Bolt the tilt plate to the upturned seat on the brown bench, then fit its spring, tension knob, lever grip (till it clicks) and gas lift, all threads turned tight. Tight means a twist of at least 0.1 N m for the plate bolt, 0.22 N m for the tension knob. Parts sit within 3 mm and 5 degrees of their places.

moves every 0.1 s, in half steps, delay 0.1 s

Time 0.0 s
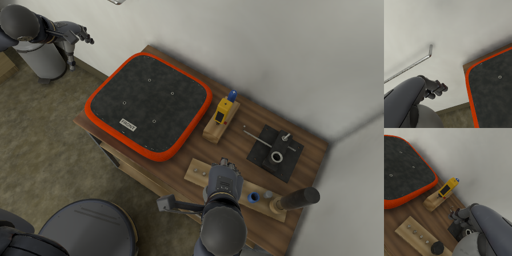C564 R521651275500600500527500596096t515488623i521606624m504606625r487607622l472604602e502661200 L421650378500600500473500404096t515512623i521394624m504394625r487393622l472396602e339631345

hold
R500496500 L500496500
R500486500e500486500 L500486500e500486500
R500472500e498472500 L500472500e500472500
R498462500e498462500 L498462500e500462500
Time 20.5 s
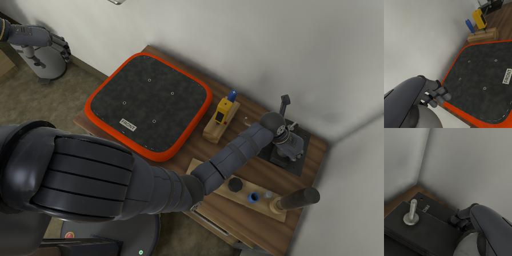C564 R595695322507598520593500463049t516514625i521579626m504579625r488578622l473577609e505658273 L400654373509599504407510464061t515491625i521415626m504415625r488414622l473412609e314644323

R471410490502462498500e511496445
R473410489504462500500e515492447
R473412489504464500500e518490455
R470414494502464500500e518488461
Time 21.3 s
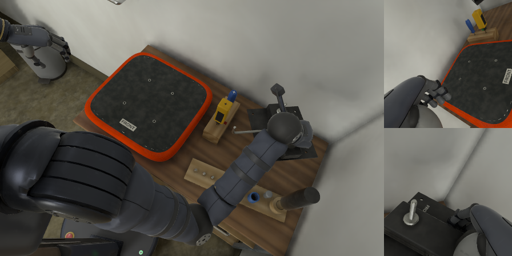C564 R580663320495598521598500521049t516514625i521579626m504579625r488578622l473577609e510655252 L400654373509599504407510464061t515491625i521415626m504415625r488414622l473412609e314644323

R454444507502464500500e513490481
R449450511502464500500e511490485
R445454513502464502500e511492487
R443460515502464502500
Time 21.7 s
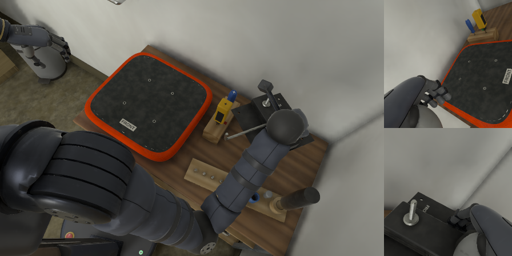C564 R571655322491598519590500544049t516514625i521579626m504578625r488578622l473577609e512653249 L400654373509599504407510464061t515491625i521415626m504415625r488414622l473412609e314644323

R441464519502464500500 L496500498
R435472522502464502500
R433476524502464502500
R431480526500464502500t501554476
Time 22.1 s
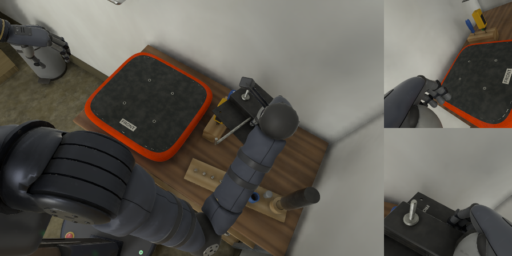C564 R556649327485598516572500570049t516514625i521579626m504579625r488578622l473577609e514652248 L400654373509599504407510464061t515491625i521415626m504415625r488414622l473412609e314644323

R427484528500464502500
R428488530502464502500
R428492532502464502500
R428496532502464500500
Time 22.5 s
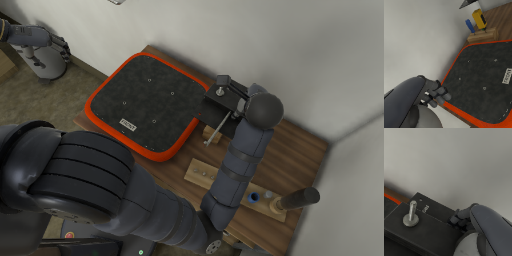C564 R542649333481598511552501585049t515514625i521578626m504579625r488579622l473578609e514651249 L399654373509599504407510464061t515491625i521415626m504415625r488414622l473412609e314644323

R428500534502464500500
R430502534500464502500
R432504534500464502500
R436508534502464502500
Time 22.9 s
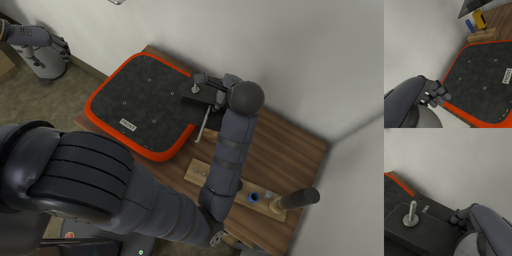C564 R526651341479598505527501596049t514514625i521578626m504579625r488579622l473578609e515651252 L399654373509599504407510464061t515491625i521415626m504415625r488414622l473412609e314644323

R436512536502464502500
R438516535500466502500
R438518537500464502500
R440520537500464502500e494508538
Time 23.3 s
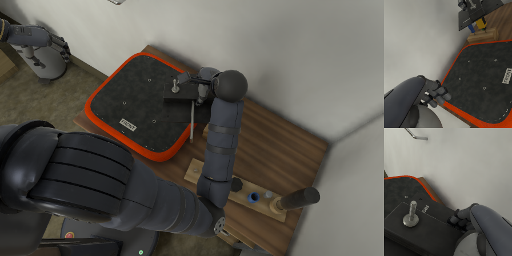C564 R513656349478598499500501600049t514514625i521578626m504579625r488579622l473578609e516651258 L399654373509599504407510464061t515491625i521415626m504415625r488414622l473412609e314644323

R440524537500464502500e490510541
R442528537500464502500
R444530539502466502500
R446532539502466502500
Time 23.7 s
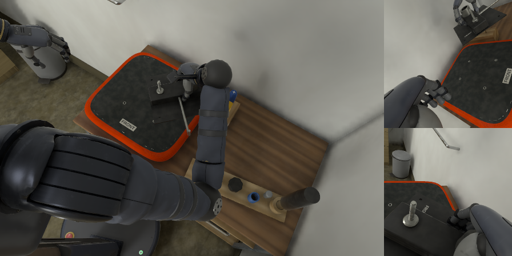C564 R498665359479598493469501595049t514514625i521578626m504579625r488579622l473578609e515653269 L399654373509599504407510464061t515491625i521415626m504415625r488414622l473412609e314644323

R446534539500464502500
R448536539500464502500
R448538539500464502500
R448538541500464500500
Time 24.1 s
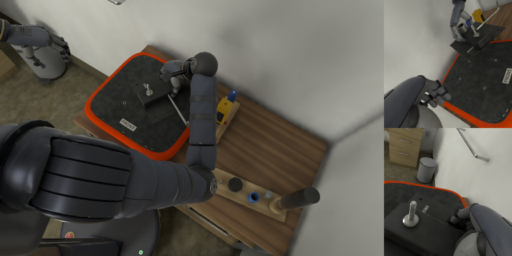C564 R488674366481597487447501585049t514514625i521578626m504579625r488579622l473578609e513653277 L399654373509599504407510464061t515491625i521415626m504415625r488414622l473412609e314644323

R448538541500464500500t504554477r501493499
R448538539500464502500
R448538539502466502500
R454538535502470500500
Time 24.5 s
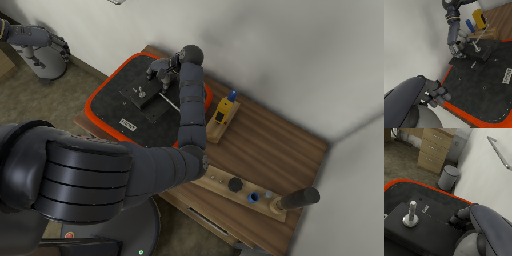C564 R476687377486597482423500564049t514514625i521578626m504579625r488579622l473578609e506652294 L399654373509599504407510464061t515491625i521415626m504415625r488414622l473412609e314644323

R463538528500476500500
R479536515500486500500
R492530504500494502500
R500512498
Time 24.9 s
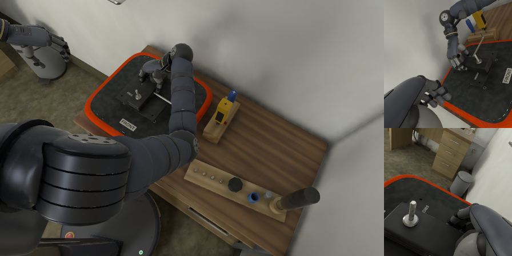C564 R471697381488597481416500554049t514514625i521578626m504579625r488579621l473578609e501651301 L399654373510599504407510464061t515491625i521415626m504415625r488414622l473412609e314644323

hold
R500488498
hold
hold
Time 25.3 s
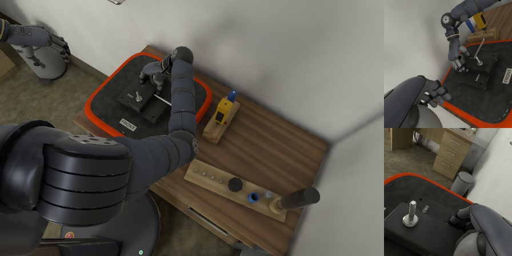C564 R471698381488597481416500554049t514514625i521578626m504579625r488579621l473578609e501651301 L399654373509599504407510464061t515491625i521415626m504415625r488414622l473412609e314644323

hold
R500488498
R498486496
hold
hold
